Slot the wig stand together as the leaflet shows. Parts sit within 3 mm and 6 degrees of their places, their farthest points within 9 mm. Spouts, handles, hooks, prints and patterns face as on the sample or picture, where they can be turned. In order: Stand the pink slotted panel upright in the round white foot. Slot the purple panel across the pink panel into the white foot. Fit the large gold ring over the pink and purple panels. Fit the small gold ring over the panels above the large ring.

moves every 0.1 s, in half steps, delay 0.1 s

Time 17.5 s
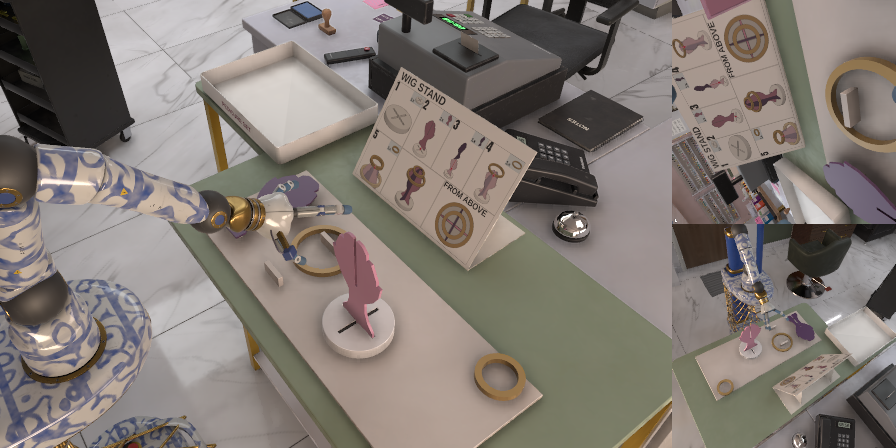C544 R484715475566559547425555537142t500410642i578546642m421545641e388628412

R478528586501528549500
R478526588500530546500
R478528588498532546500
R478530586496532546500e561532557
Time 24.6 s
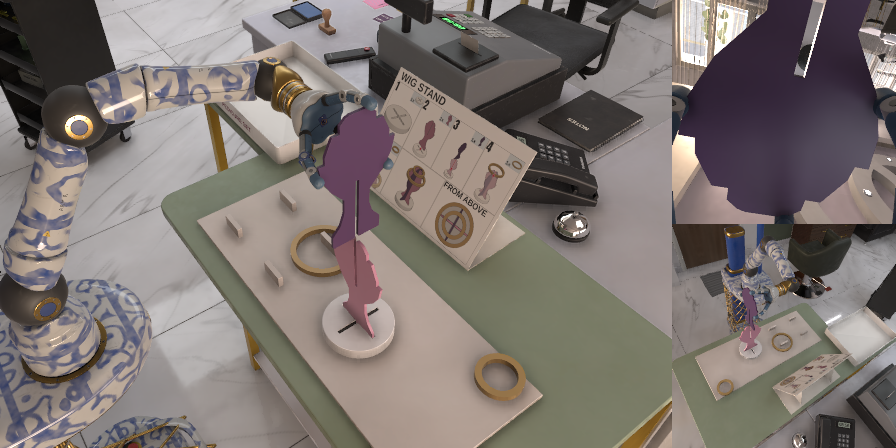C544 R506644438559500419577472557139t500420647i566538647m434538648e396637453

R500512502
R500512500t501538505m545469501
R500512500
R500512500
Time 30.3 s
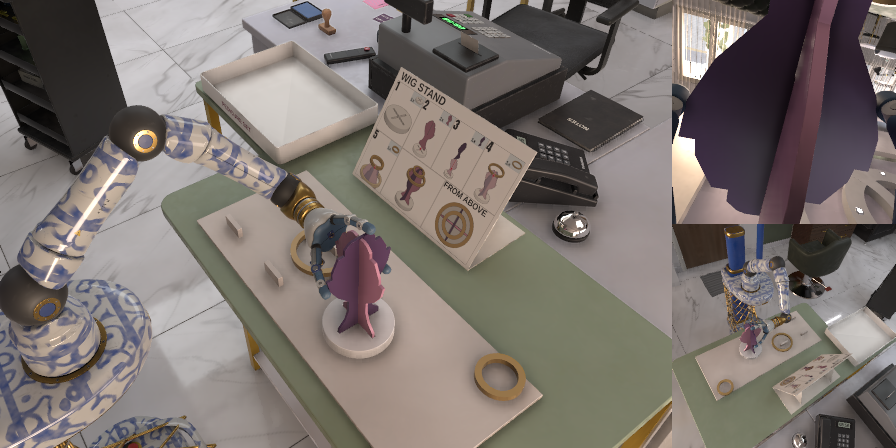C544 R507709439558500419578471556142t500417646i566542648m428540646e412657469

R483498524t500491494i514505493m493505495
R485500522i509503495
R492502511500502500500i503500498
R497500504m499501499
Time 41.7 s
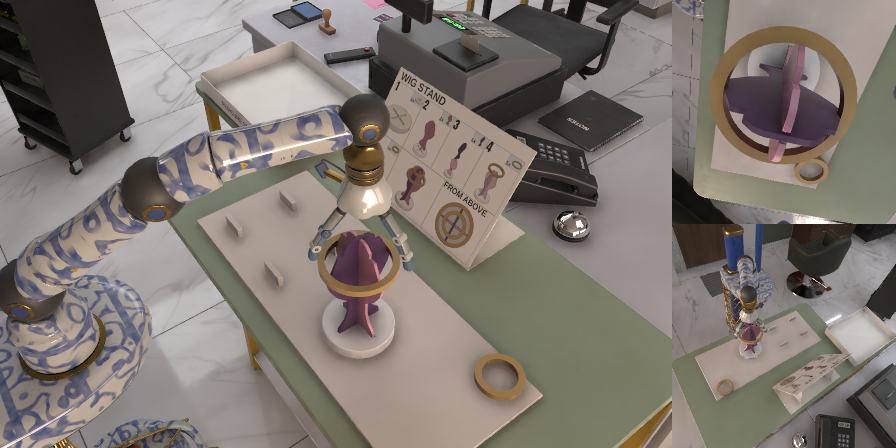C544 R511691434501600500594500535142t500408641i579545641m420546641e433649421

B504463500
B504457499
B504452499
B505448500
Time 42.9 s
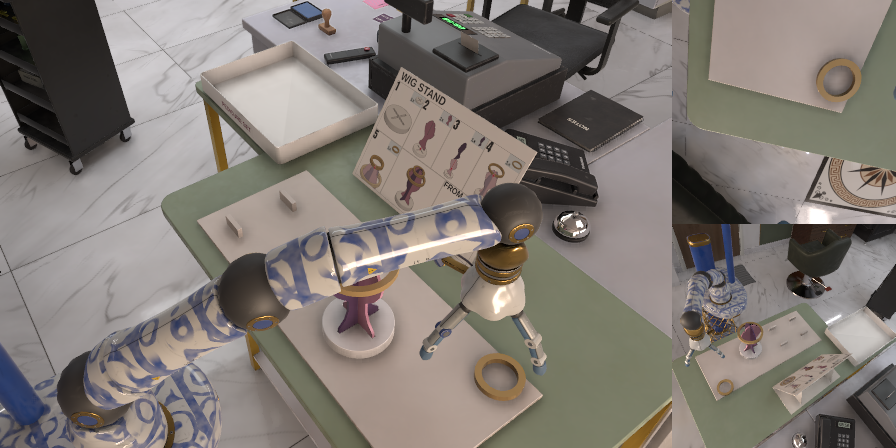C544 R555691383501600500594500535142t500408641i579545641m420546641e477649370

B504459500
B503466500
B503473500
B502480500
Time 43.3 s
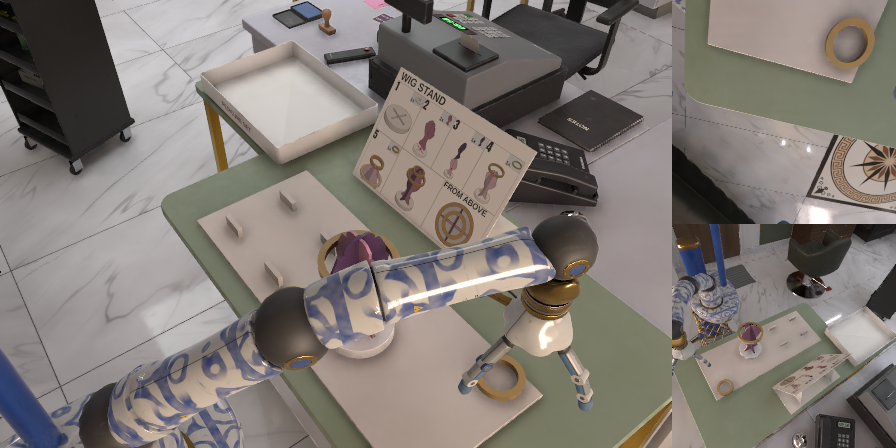C544 R565691371500600500594500534142t500408641i579545641m420546641e487649359

B501487500
hold
hold
hold
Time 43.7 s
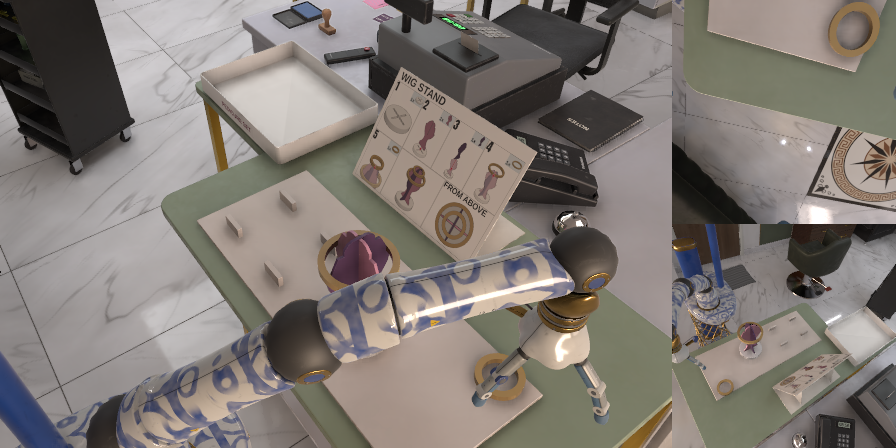C544 R567691369501600500594500534142t500408641i579545641m420546641e489649356

hold
hold
hold
R500498502t500503501i499500500m501500500
R501496510t500508505i494497504m505497504
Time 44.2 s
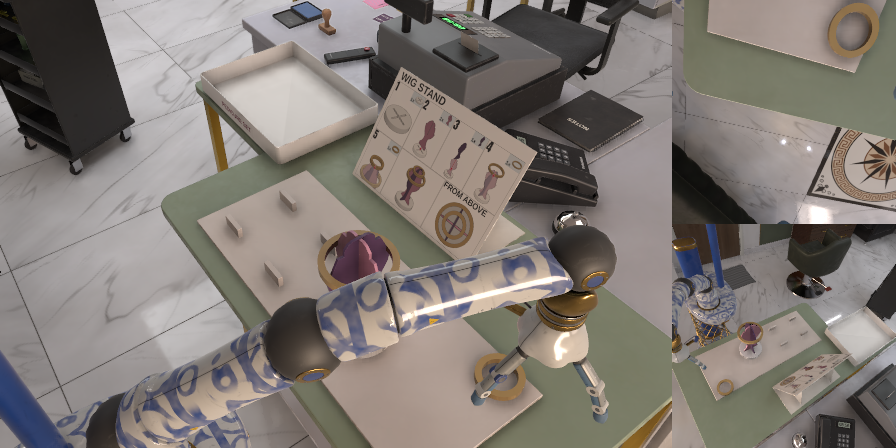C544 R567691369501600500594500534142t500408641i579545641m420546641e489649356

R501500522t500513506i490494506m510495506
R498522540500500498500i491495505m510495505
R499548552501500496500t500508502i491495503m510494503
R502568559i490495501m509495501
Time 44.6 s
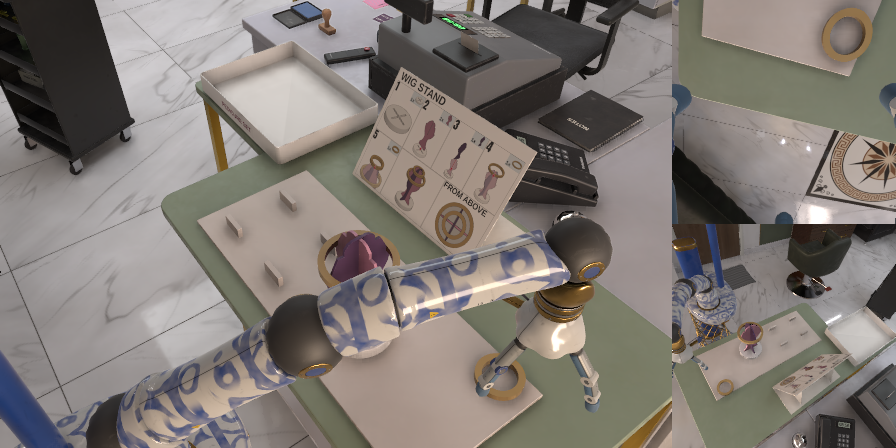C544 R567694375501600500594499534142t500420647i570540646m430541646e488648359

R505580563t500503500i489494500m511494500
R509584564502498500500t500504500i491495500m509495500
R511584562t500509500i497498500m504498500
R512584560500498500500t500509500i498498500m502498500
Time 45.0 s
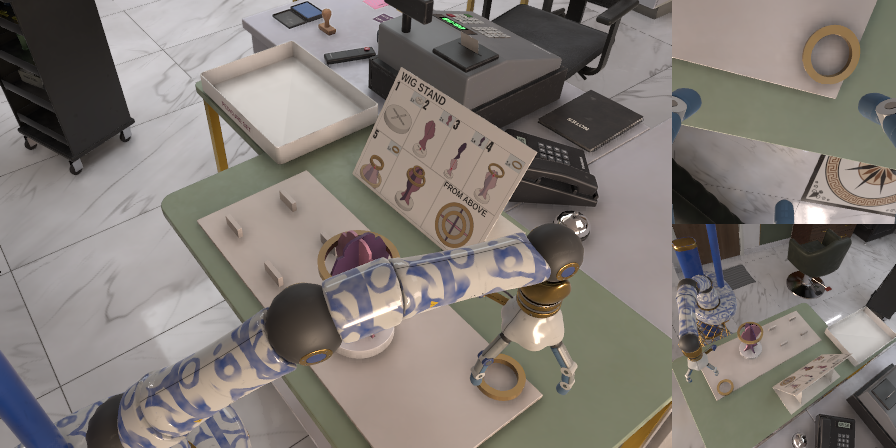C544 R568711389502600500594498535123t500426647i558534647m442534647e490652364

R512584560t500499500i496497500m504497500
R512584560502500502500t500503501i488493501m512493501
R512586558502500502500t500501500i500500499m500500499
R509584548t500505500i498499500m502499500
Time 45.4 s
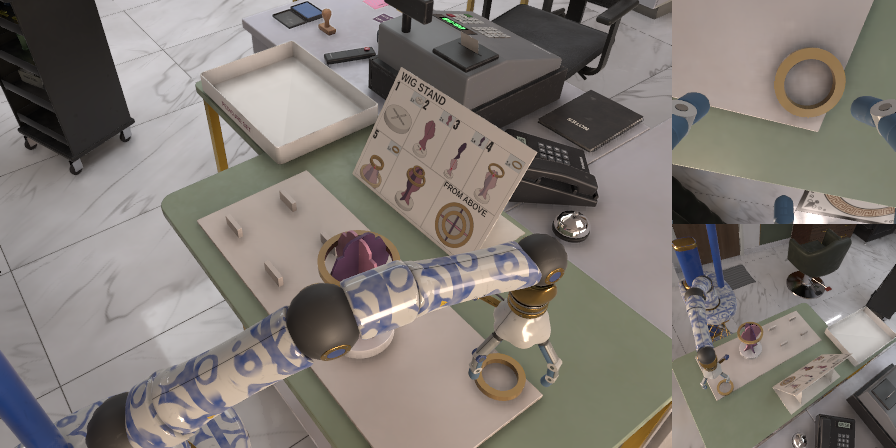C544 R571730402500600500594500535108t500432648i551529647m449529647e496663372

R505576535t500502499i505503499m494503499
R503556519
R503534506m497502500
R500516500
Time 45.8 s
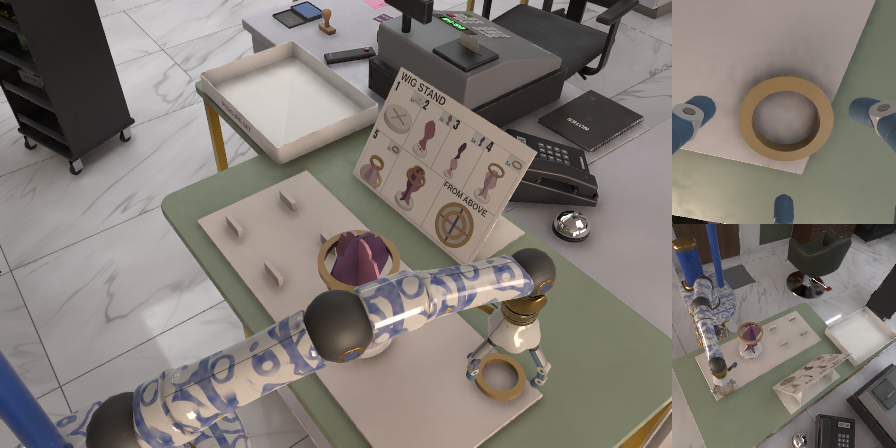C544 R572745408500600500594500535113t500435647i555532646m444532646e499670375

Ri501501500
hold
hold
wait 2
R500520500t500505500i495497500m504498500
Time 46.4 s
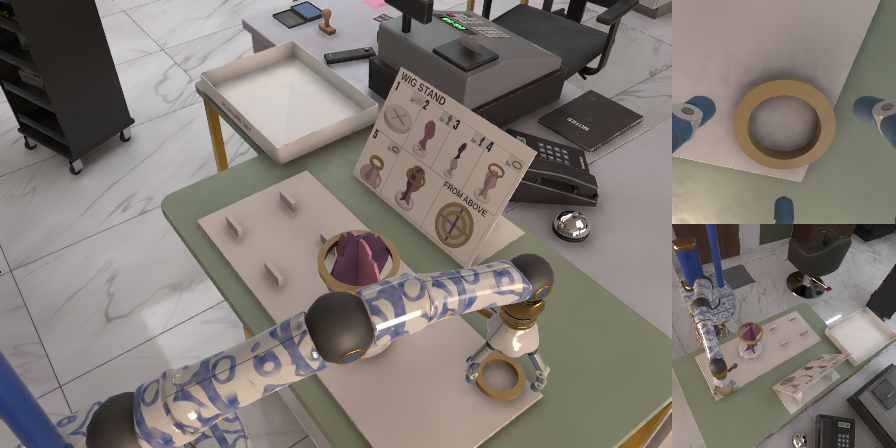C544 R572746408500600500594500535114t500435647i556533646m444532647e499670375

R498538500500498502500
R498536498i495497500m504498500
R498524498t500502500i495497500m504497500
R498512500i495497500m504497500
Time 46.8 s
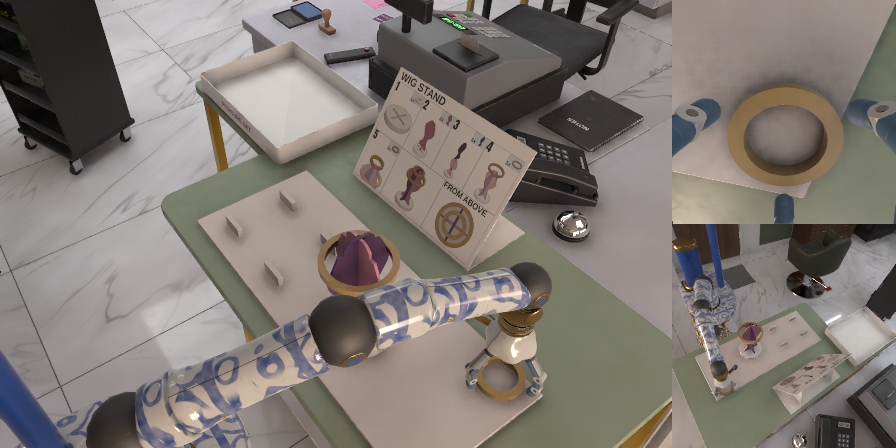C544 R572752408499600500593501536104t500440647i551530646m448530647e500672375

Rt500502500i495497500m504497500
Rt500503500i495497500m505498500
Rt500504500i495497500m505498500
Rt500504500i495497500m505498500
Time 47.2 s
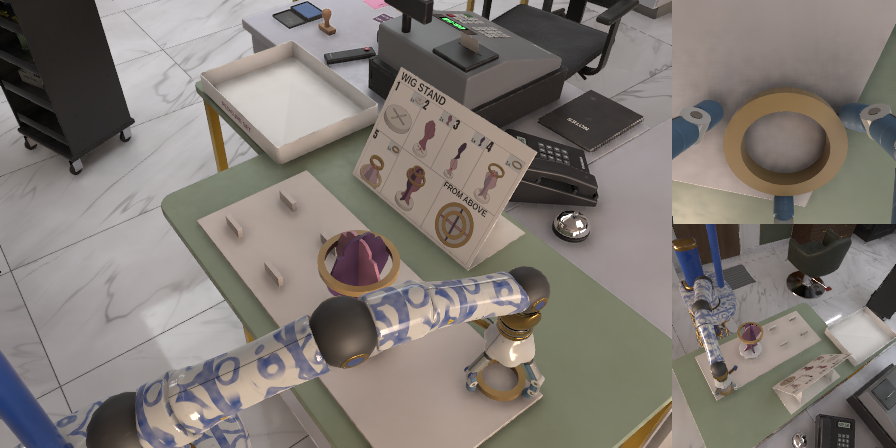C544 R571753408499600500593501536095t500442647i546526646m452527647e500672375

Rt500504500i500501500m500501500
Rt500503500i500501500m500501500
Rt500503500
R500498500t500504500
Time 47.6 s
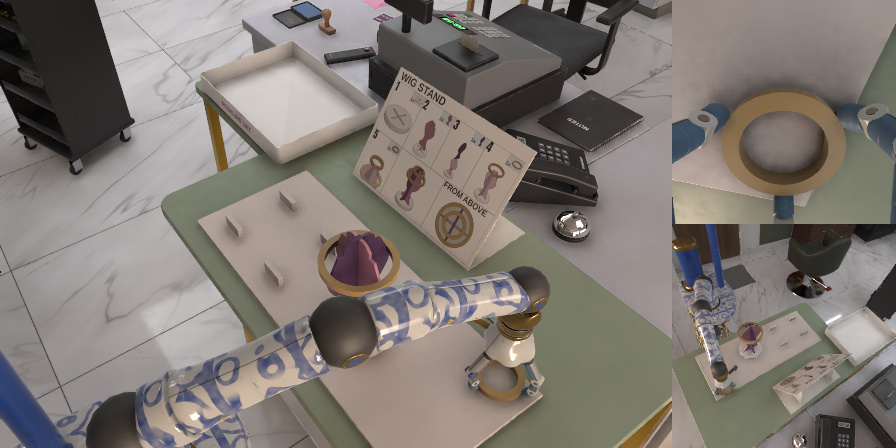C544 R571753408499600500593501536092t500447647i546526646m452528646e500672375

R500486500t500505500
R500470500t500502500i496498500m504498500
R496448501t500507499i488493499m512492499
R489428505t500513498i480488497m520487498
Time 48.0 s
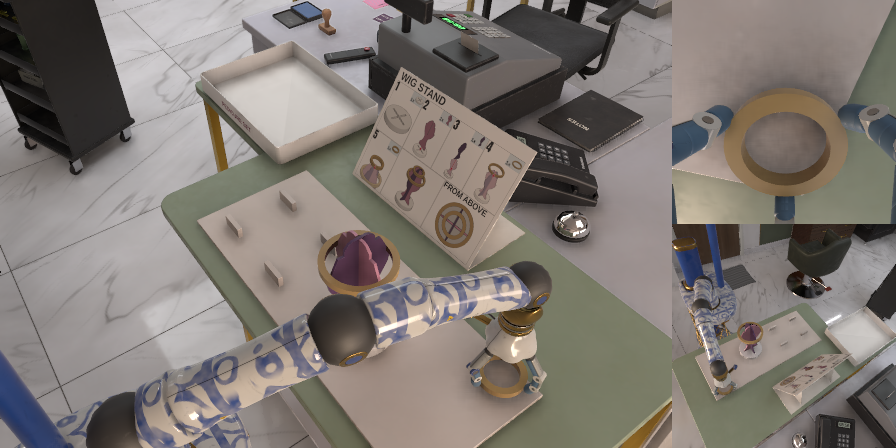C544 R571747408499600500593500536089t500449647i545526646m453527646e499670375

R472416514t500516498i478487496m522487497
R453412522502502502500
R440410526e459428492
R436412527i479489497m521489497e454432494
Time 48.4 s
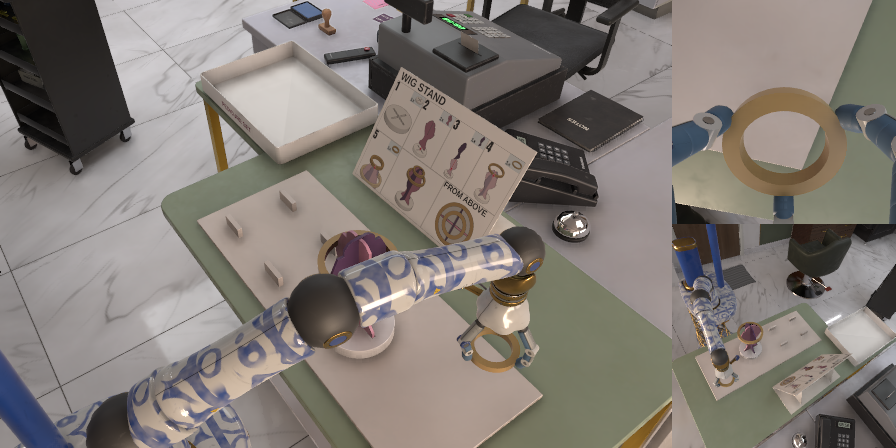C544 R562728412499600501593500536087t500450647i544525646m454526646e491656374

R435414529e454440498
R433414531
R433416531
R431418533499500504500
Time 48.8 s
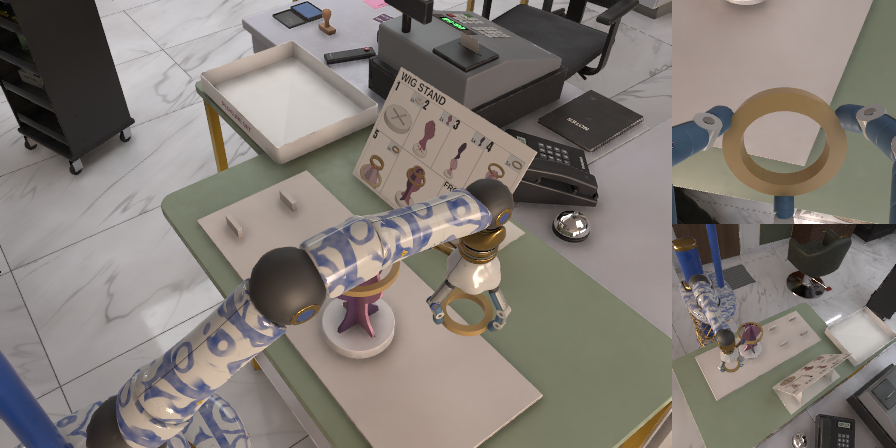C544 R548710418499600501593500536087t500450647i545525646m454527646e480643374

R431420533
R430420535
R424424536
R420432537
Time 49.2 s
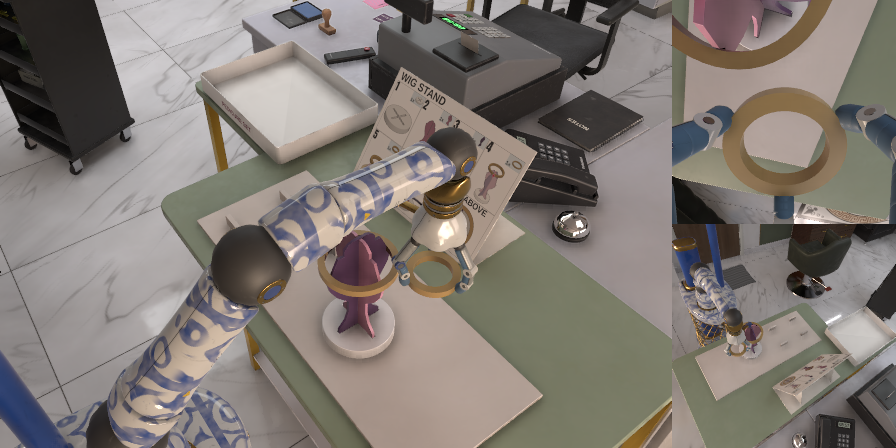C544 R532693426498600500593501536087t500450647i545525646m454527646e470635375

R416446539500502500500
R409462542
R409484542500500500500
R420502539500500498500
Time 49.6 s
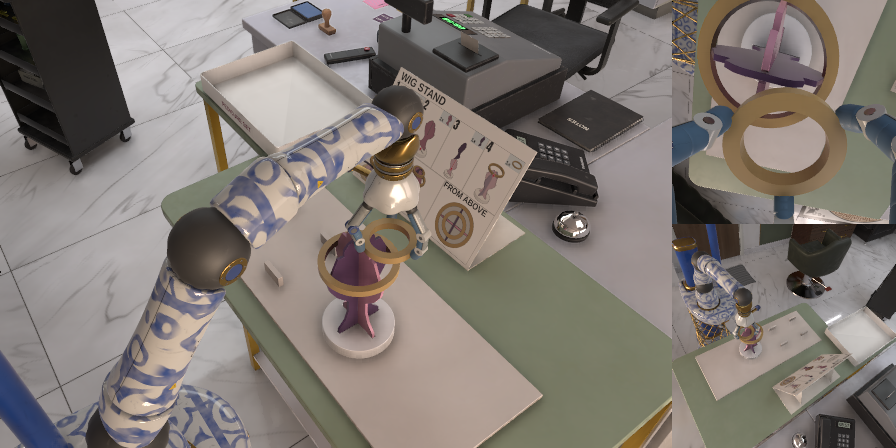C544 R513685434499600500594501535087t500450647i545525646m454527646e458628375

R446514525
R472520512
R491514505
hold
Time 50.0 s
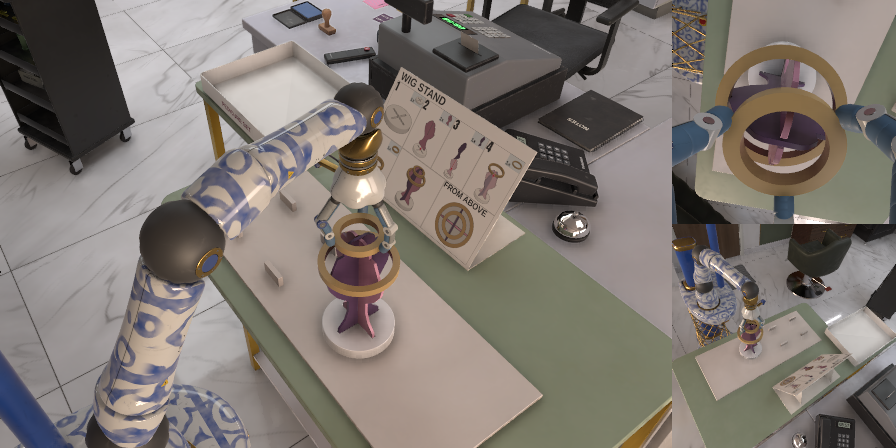C544 R505688438500600500594500535087t500450647i544525646m454527646e454627375

hold
hold
hold
R500508498
R501514494
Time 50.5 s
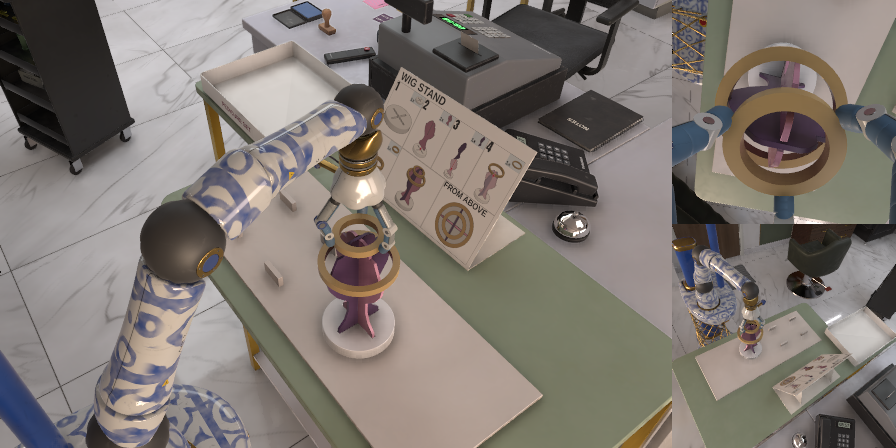C544 R505689438500600500594500535087t500450647i544525646m454527646e454627375

R501518496
R500520498
R500520500i478490496m522489497
R500518500
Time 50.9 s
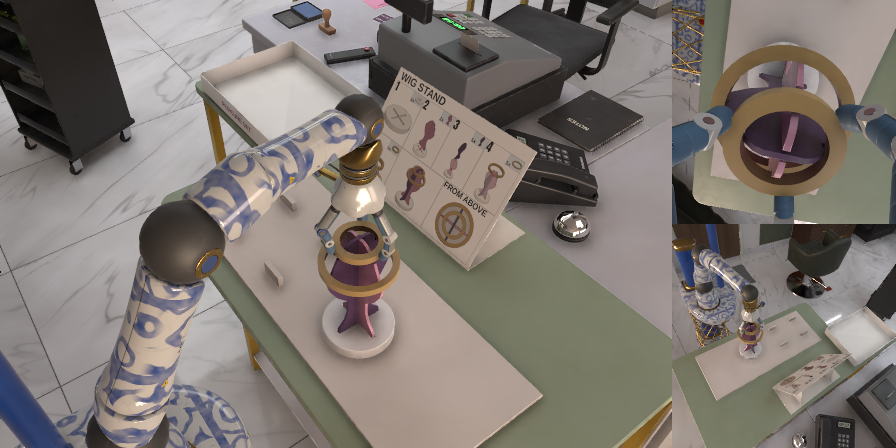C544 R505693437500600500594500535087t500450647i544525646m454527646e454626375

hold
R500504500
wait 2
R500502500t500508499i489494499m511494499
Rt500499500i500500501m500500501
R500500500i501500500m499500500
R500494500t500499500i501501500m499501500
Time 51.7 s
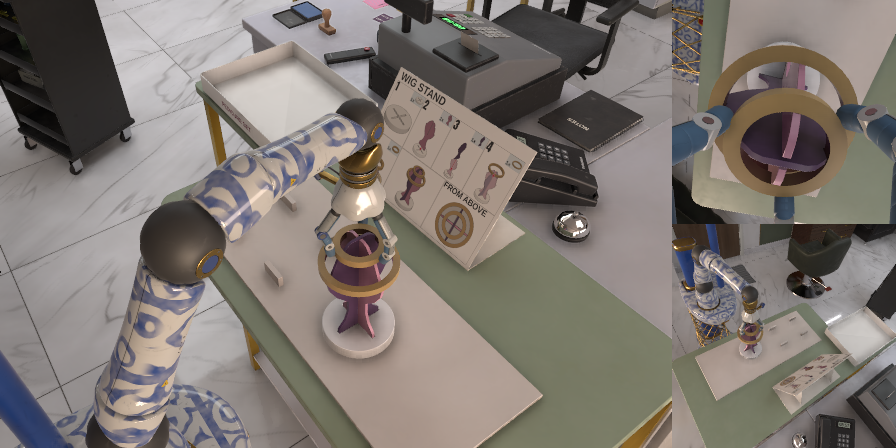C544 R505694437500600500594500535090t500449646i546526647m453528647e454627375

R500482500t500498500i501501500m499501500
R498464500t500497500i502501500m498501500
R489444494t500491500i507504500m493504500
R473436490t500488500i509505500m491505500
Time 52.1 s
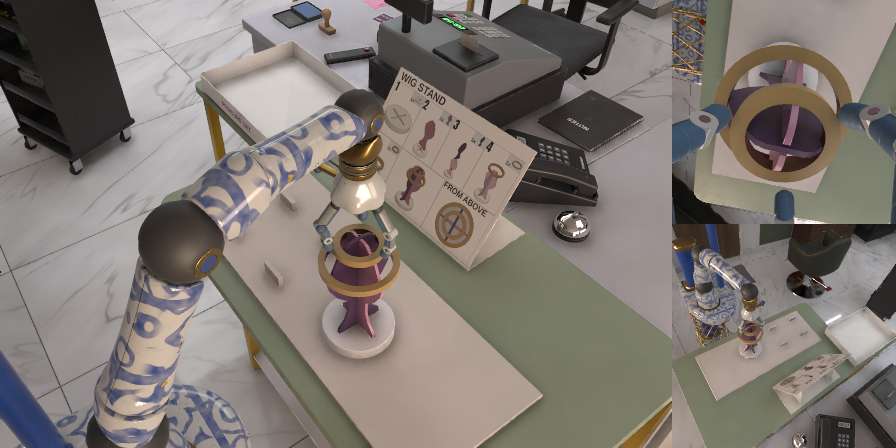C544 R505686437500600500594500535098t500444647i549528647m449529647e453626374

R442454480t500491500m494503500
R413480472m498501500
R400494466
R400498466
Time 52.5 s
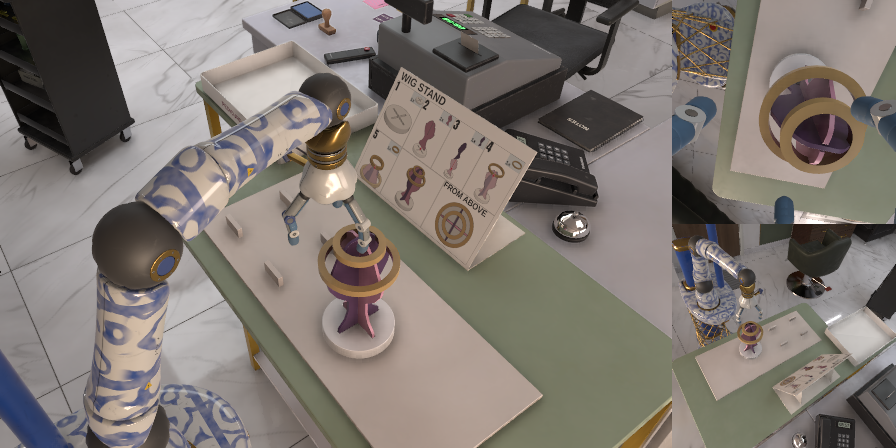C544 R491680432501600500594499535113t500436647i555532647m444533647e443622369

R407500469
R417500472
R438500479
R462500487
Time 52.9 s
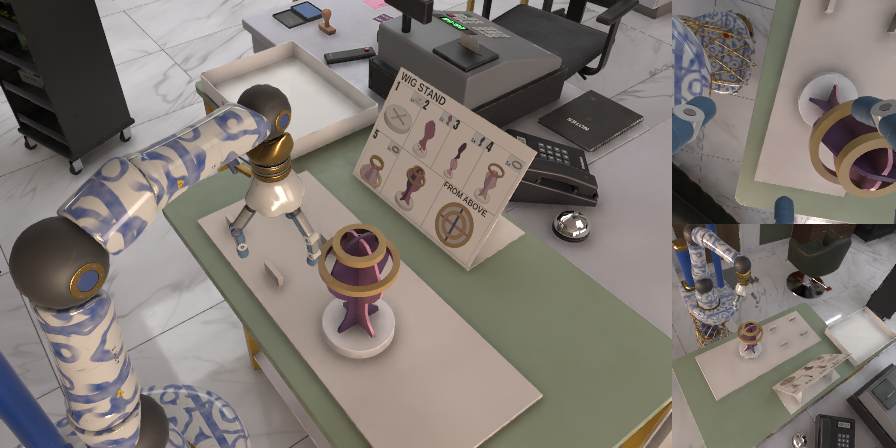C544 R471680425501600500594499535113t500436647i556532647m444533647e424618359

R484500496
R496500499
hold
hold
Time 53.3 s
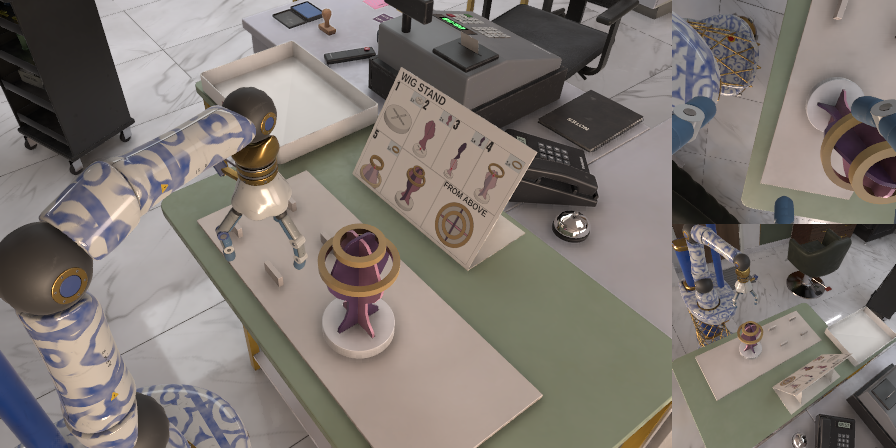C544 R469680425500600500594500535113t500436647i556532647m444533647e422618358

hold
hold
hold
hold
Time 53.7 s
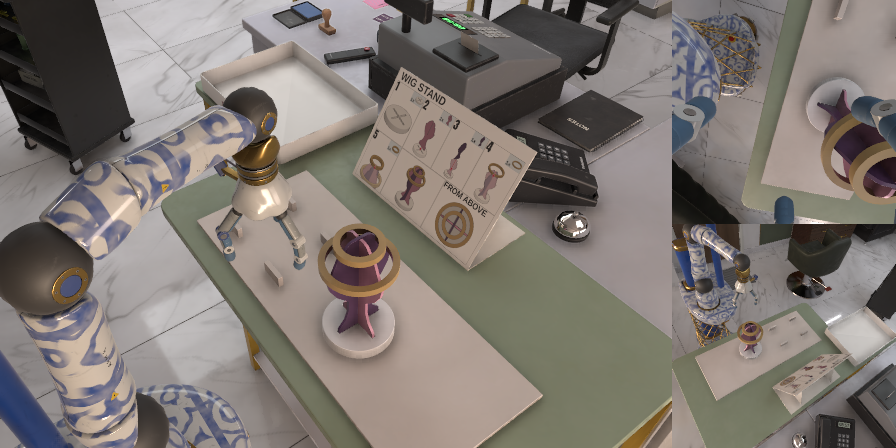C544 R469680425500600500594500535113t500436647i556532647m444533647e422618358

hold
hold
hold
hold
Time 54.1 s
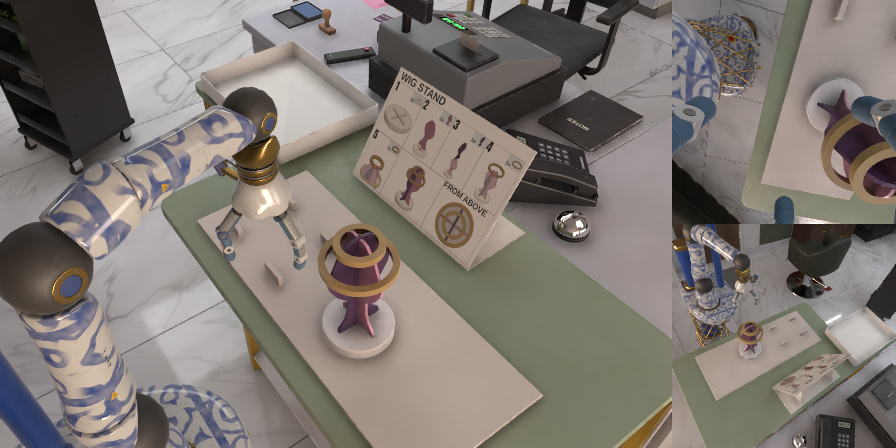C544 R469680425500600500594500535113t500436647i556532647m444533647e422618358

done
